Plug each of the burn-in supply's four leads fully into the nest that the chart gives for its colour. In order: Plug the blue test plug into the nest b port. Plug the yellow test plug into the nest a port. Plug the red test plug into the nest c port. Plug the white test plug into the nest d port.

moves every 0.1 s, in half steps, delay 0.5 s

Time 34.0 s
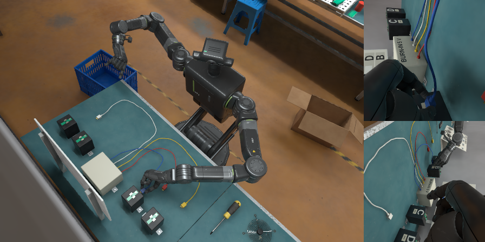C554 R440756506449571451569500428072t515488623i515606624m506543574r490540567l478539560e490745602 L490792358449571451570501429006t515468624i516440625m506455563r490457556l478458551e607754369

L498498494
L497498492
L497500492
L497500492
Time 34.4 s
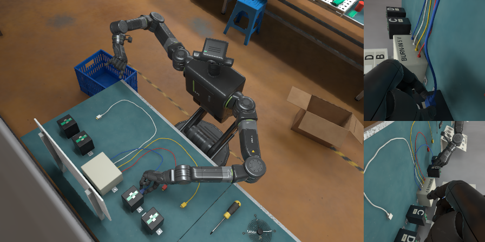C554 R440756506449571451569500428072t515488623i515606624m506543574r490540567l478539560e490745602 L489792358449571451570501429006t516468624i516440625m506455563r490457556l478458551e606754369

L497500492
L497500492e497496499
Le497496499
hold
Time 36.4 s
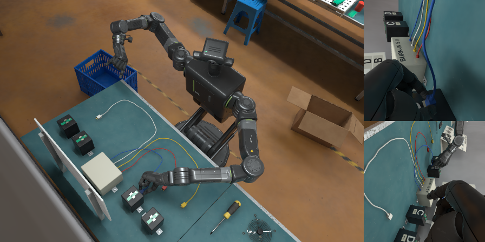C554 R441756506449571451569500428072t515488623i515606624m506543574r490540567l478539560e490745602 L488792357449571453566498425004t517467624i516441625m506455563r490457556l478458551e604754369

L492502488497502499500
L491502487
hold
L493502485
L495502489
L495502489
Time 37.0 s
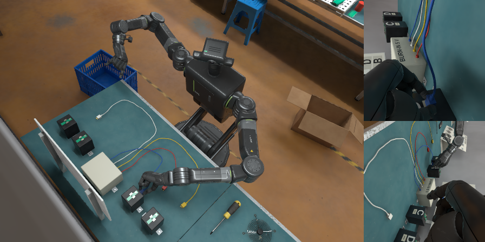C554 R441756506449571451569500428072t515488623i515606624m506543574r490540567l478539560e490745602 L488792357448571452566497425004t517467624i516441625m506455563r490457556l478458551e603754369

L492502488t499469486i506531484
hold
hold
L494502487501498502500
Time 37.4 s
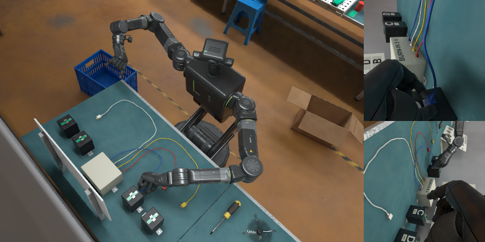C554 R441756506449571451569500428072t515488623i515606624m506543574r490540567l478539560e490745602 L488792356448571453565497424004t517467624i516441625m506455563r490457556l478458551e603755369

L494502487501496502500
hold
L496502491499496503500
L500500496
L501500497502496503500
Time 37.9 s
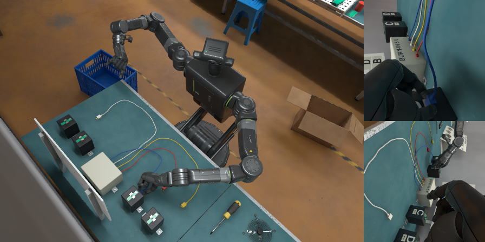C554 R441756506449571451569500428072t515488623i515606624m506543574r490540567l478539560e490745602 L488792356448571453566498425004t517467624i516441625m506455563r490457556l478458551e603755369

L500498500
L501498502
L502498503
hold
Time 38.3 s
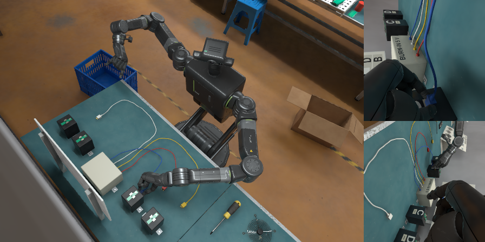C554 R441756506449571451569500428072t515488623i515606624m506543574r490540567l478539560e490745602 L488792356449571452567499426004t517467624i516441625m506455563r490457556l478458551e603755369

hold
hold
Lt500484495i503517494
L500498500t501500500i500501500
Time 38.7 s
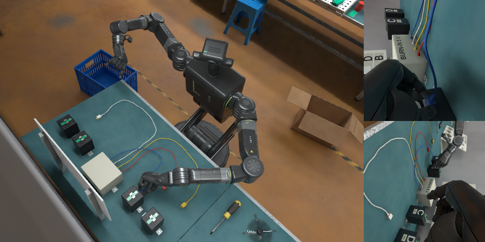C554 R440756506449571451569500428072t515488623i515606624m506543574r490540567l478539560e490745602 L488792356449571452568500427004t516467624i516441625m506455563r490457556l478458551e604755369

L500498500500498500500t500501500i500499500
L503498501t499501500i499499500
L507492503t499501499i499498499
L513484509t500501499i500497499
L522468516t500506500i500493500m500501504r500502503l501502502e521478499
L535456521r500501503l500501503e533472500
L556448514t499503501i499496501m500500506r500502506l501502506
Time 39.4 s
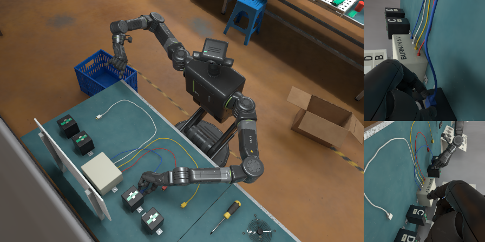C554 R440756506449571451569500428072t515488623i515606624m506543574r490540567l478539560e490745602 L488792356449571452569500427008t516470624i516439625m506455563r490457556l478458551e604754369

L577448501m500500506r500500504l500500504
L593460485m500500506r500500502l500500502
L601472476m500501504r500500502l500500502
L603486475500500500500m500500502
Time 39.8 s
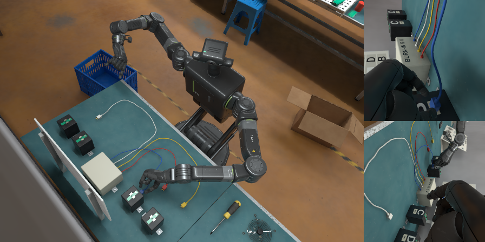C554 R440756506449571451569500428072t515488623i515606624m506543574r490540567l478539560e490745602 L492787359449571451569500427015t516475624i516433625m506456566r490458558l478460553e608751369

L603498479m500500502r500500502
L603510483500498500500r500500502l501500501
L601516487
L596522491
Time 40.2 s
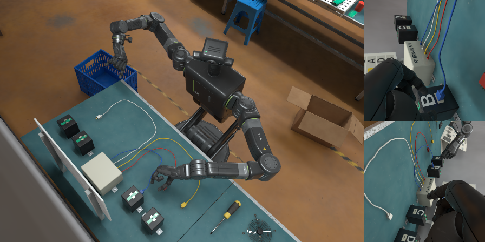C554 R440756506449571451569500428072t515488623i515606624m506543574r490540567l478539560e490745602 L509779357449571451569500428016t515475625i515431626m507457573r490459562l478460557e625749370

L586522493r500501501
L568518494500500500500
L552514495
L528508499
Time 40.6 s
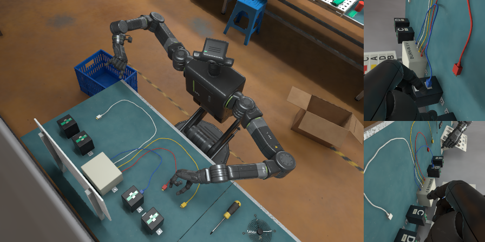C554 R441756506449571451569500428072t515488623i515606624m506543574r490540567l478539560e490745602 L529780354449570451570500428016t515475625i515431626m507457574r490459565l479460559e643751377

hold
hold
hold
hold
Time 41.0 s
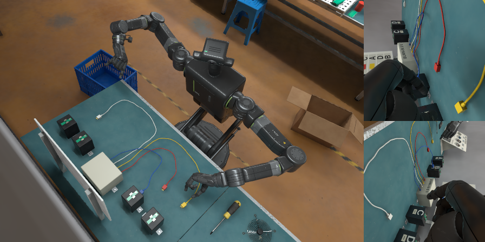C554 R441756506449571451569500428072t515488623i515606624m506543574r490540567l478539560e490745602 L544784352449570450570500428016t515475625i515431626m507457574r490460566l479460559e655752384

hold
hold
hold
L499498498
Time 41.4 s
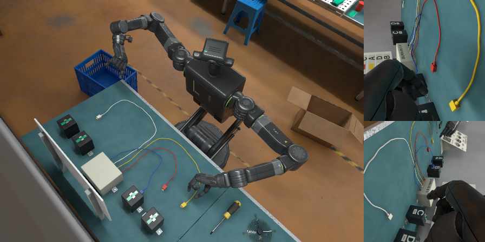C554 R441756506449571451569500428072t515488623i515606624m506543574r490540567l478539560e490745602 L545784352449570451570500428016t515475625i515431626m507457574r490460566l479460559e656752384

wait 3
L494514494500502500500
L487528487500506500500
L479544478500508500500
L477552472500508500500
L479548475500508500500e468504480
L485538484501508502500e477504486
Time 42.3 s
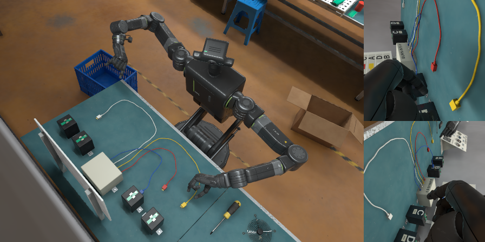C554 R441756506449571451569500428072t515488623i515606624m506543574r490540567l478539560e490745602 L545784352449570451570500428016t515475625i515431626m507457574r490460566l479460559e656752384

L489526490500508500500
L494522494500506500500
L495514496
L496510498
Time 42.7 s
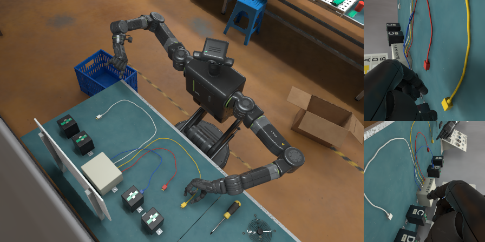C554 R441756506449571451569500428072t515488623i515606624m506543574r490540567l478539560e490745602 L540794348447571454566500425016t515475625i515431626m507457574r490460566l479460559e650754380

L499506498
hold
hold
hold
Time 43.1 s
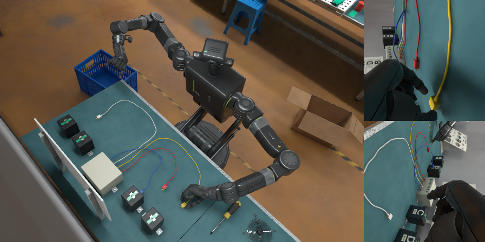C554 R441756506449571451569500428072t515488623i515606624m506543574r490540567l478539560e490745602 L538799346444571456562500422016t515475625i515431626m507457574r490460566l479460559e647755378

Lt500496500i500504500
L501498502t500494500i500506500
Lt500494500i500506500
Lt500494500i500507500
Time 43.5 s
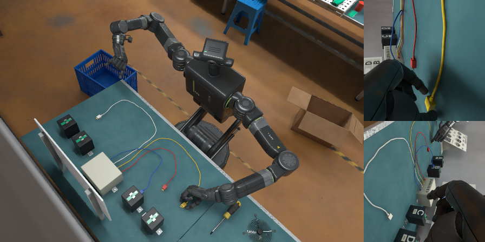C554 R441756506449571451569500428072t515488623i515606624m506543574r490540567l478539560e490745602 L538801345444570456562500422016t515475625i515431626m507457574r490460566l479460559e646755378

Lt500494500i501507500
Lt500498499i500503499
Lt501493497i501508497m500500499r500500499
Lt501487496i502512496m500500497r500500497l500500498
Lt502484495i503515495
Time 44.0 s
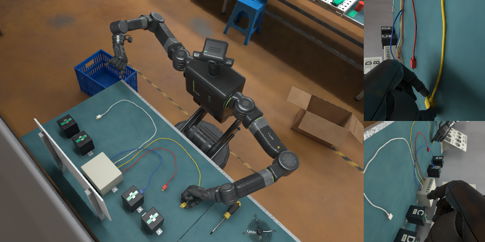C554 R441756506449571451569500428072t515488623i515606624m506543574r490540567l478539560e490745602 L538801345444571456562500422007t515469625i515437626m507457575r490460566l479460559e647755378

Lm500500497r500500497l501500497
Lm500500497r500500497
Lm500500497l501499498
Lm500500497r500500497l500500498
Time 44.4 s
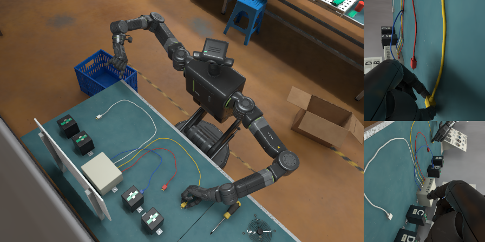C554 R441756506449571451569500428072t515488623i515606624m506543574r490540567l478539560e490745602 L538801345444571456562500422005t515468624i515440626m507457574r490460565l479460559e647755378

L501492502
L501482502m500500497r500499497l500500498
L497464499500498500500
L489446498500496500500m500500497r500499498l500499498
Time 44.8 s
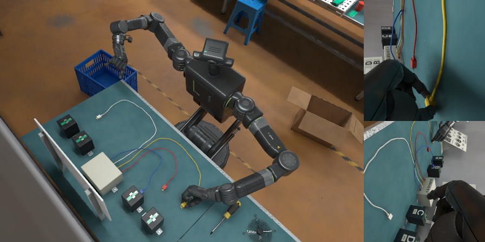C554 R441756506449571451569500428072t515488623i515606624m506543574r490540567l478539560e490745602 L538801345444570456562500422004t515467624i517440626m507457569r490460561l479460555e647755378

L467438493500494500500
L439440487500492500500
L427450483500490500500m500499498r500499499l500499499
L433462484500490500500e443484477
